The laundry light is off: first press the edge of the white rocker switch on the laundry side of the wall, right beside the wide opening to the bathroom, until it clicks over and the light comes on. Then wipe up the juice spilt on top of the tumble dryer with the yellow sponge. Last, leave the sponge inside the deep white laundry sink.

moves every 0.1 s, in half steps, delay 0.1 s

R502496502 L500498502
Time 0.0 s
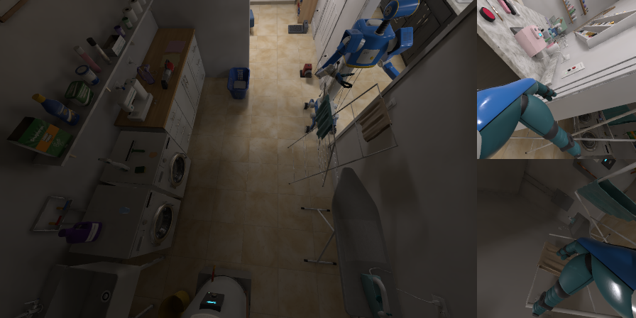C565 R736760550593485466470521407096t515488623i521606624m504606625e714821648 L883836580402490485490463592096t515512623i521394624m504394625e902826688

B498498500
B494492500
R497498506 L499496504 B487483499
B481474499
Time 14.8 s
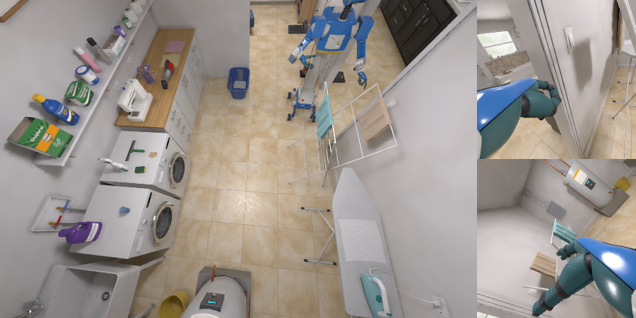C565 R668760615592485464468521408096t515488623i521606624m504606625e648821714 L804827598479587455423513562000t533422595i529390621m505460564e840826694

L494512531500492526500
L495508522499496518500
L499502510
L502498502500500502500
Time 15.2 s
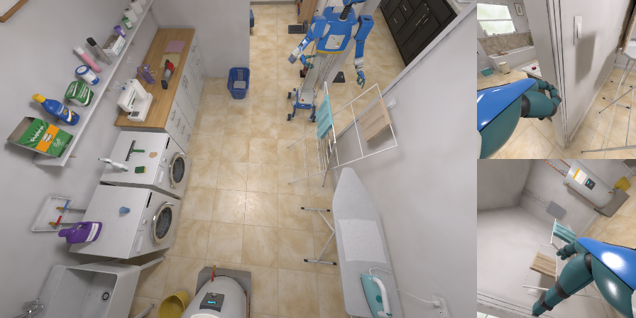C565 R668760615592485464468521408096t515488623i521606624m504606625e648821714 L802829604466582454419499559000t533422595i529390621m505460564e838830703

hold
hold
hold
Lt500506508i498500501m500501504
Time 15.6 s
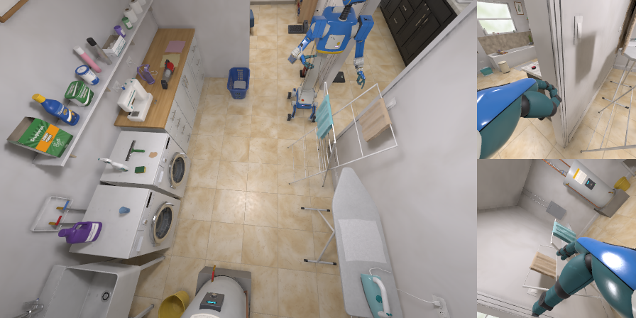C565 R668760615592485464468521408096t515488623i521606624m504606625e648821714 L802829604466582454419500559000t533422595i529390621m505460564e838830703

Lt497527523i496502502m500500522
Lt490564531i494503503m500474552
Lt487574521i494504502m499441554
Lt487553507m499443534
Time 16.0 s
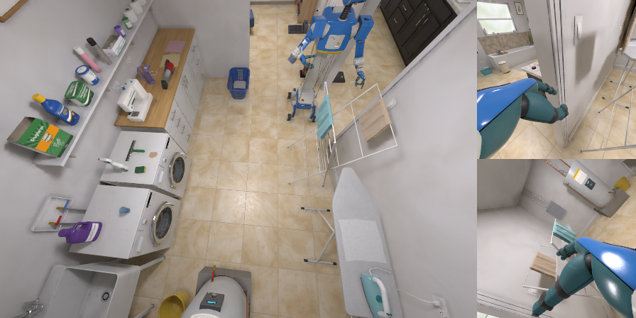C565 R668760615592485464468521408096t515488623i521606624m504606625e648821714 L802829604466582454419500559048t525478627i523393623m505437617e838830703

Lt491533496m499464508
Lt495517496m500481500
hold
hold
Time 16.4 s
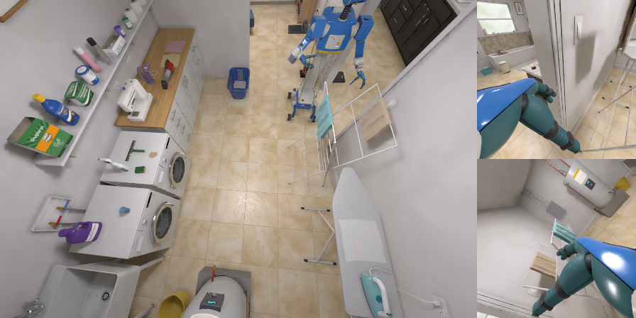C565 R668760615592485464468521408096t515488623i521606624m504606625e648821714 L802829604466582454419500559096t516511623i521394624m504395626e838830703

B501498499
B502492495
B504484490
L492496503 B507476484
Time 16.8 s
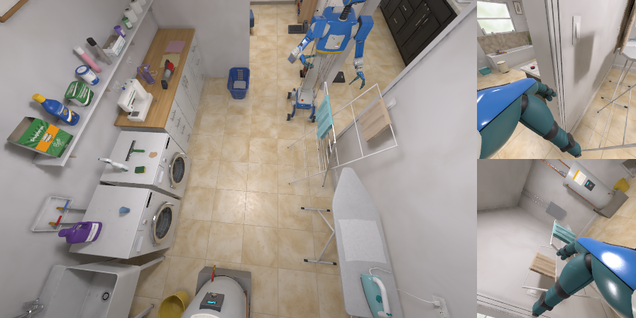C565 R666760616592485463467521408096t515488623i521606624m504606625e646821714 L800829603465582455420499560096t516512623i521394624m504394626e836830702

B509468479
B511461474
B513454469
B514448465
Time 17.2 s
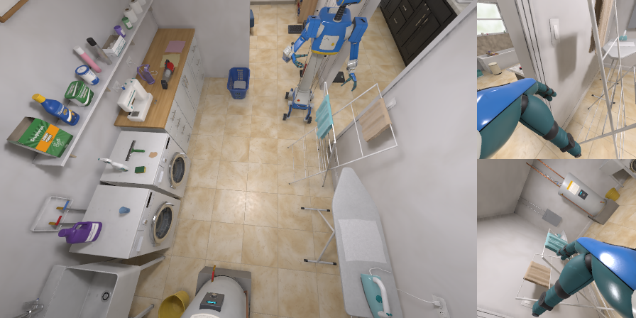C565 R641760620589485457460521411096t515488623i521606624m504606625e631821719 L774829598462582457424499565096t516512623i521394624m504394626e820830695

B515443462
B516439459
B517437457
B518433455
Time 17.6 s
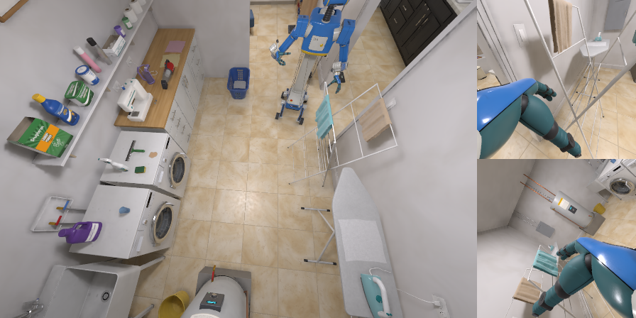C565 R596760633582485445449521417096t515488623i521606624m504606625e597821734 L724829594457582462434499575096t516512623i521394624m504394626e780830683

B518431454
B517432454
B517434455
B517434456
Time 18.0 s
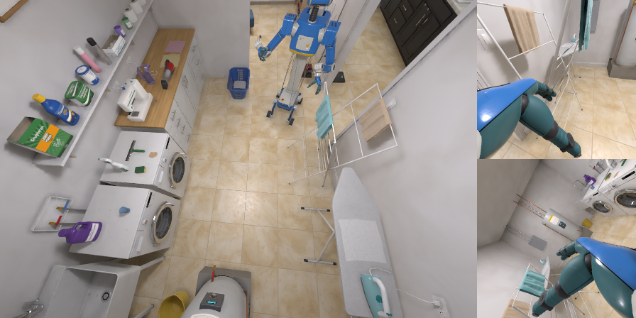C565 R556760650575485436439521424096t515488623i521606624m504606625e574821748 L678829595453582468443499582096t516512623i521394624m504394626e751830678

B516439459
B515442461
B514448465
B513453468
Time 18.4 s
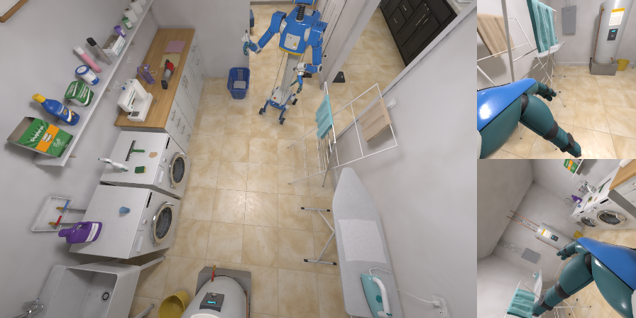C565 R515760676566484426429521433096t515488623i521606624m504606625e543821772 L629829605449582474455500589096t516512623i521394624m504394626e707830676

B511460473
B510466477
B508474482
B505483488
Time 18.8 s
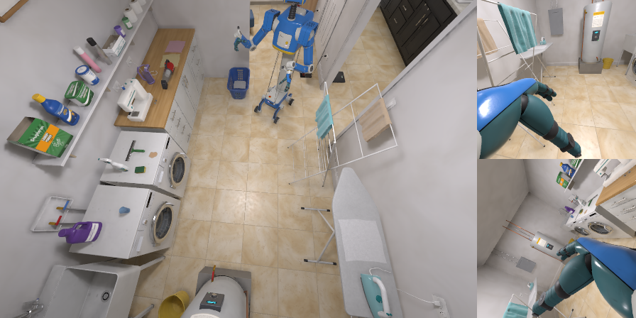C565 R495761691560484422425521438096t515488623i521606624m504606625e530821785 L604829612448582478461500592096t516512623i521394624m504394626e687830678

B502491494
B501497498
B503501499
B506503498
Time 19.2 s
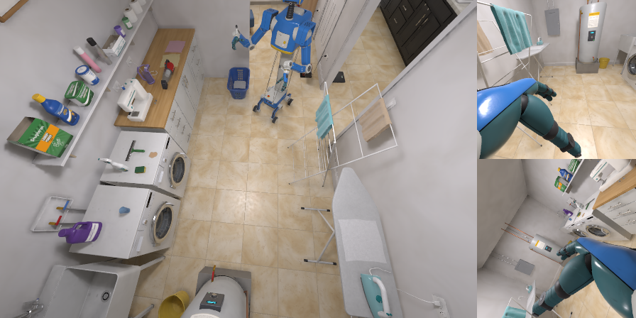C565 R492760693559484421424521439096t515488623i521606624m504606625e528821787 L600829613447582479462500593096t516512623i521394624m504394626e684830678

B509505496
B512506495
B515507494
B518508493
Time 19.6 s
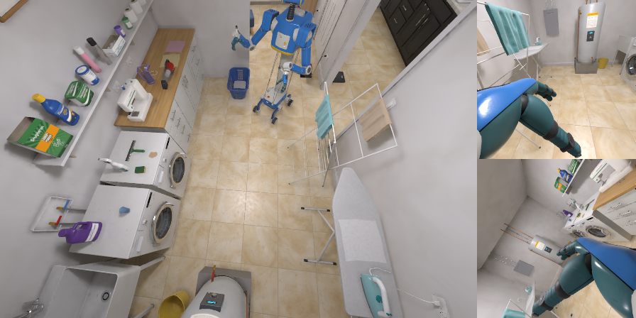C565 R490760689558485420423521440096t515488623i521606624m504606625e527821783 L597829607447582480464500593096t516512623i521394624m504394626e681830671

B522510491
B524512490
B527513489
B530514487
